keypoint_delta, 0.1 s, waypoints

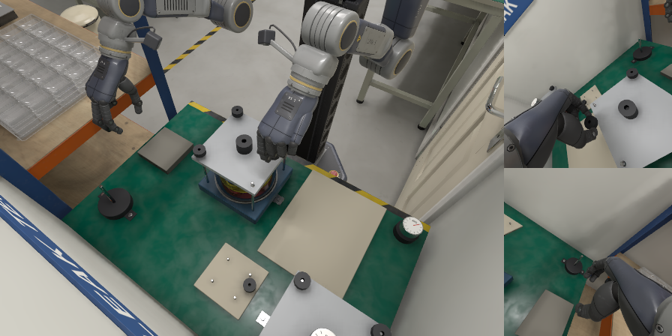R -295 517 473, 7 100 -5, -57 0 -82, 52, tips 15 13 125, 24 80 126, 6 80 125, -10 40 66, -22 39 60. L 35 488 355, -1 100 -1, 60 1 80, 12, tips 15 -28 124, 16 -65 126, 7 -45 63, -10 -43 56, -22 -42 51. Base. Camera 691, -1 84 54, 100 2 0

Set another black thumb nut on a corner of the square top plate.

R500500499502501504496500497i500501500m500501500r500500499l500500500 L523503542495501492509501512t501488497i501511497m500500501r500500500l500500500 B500500500
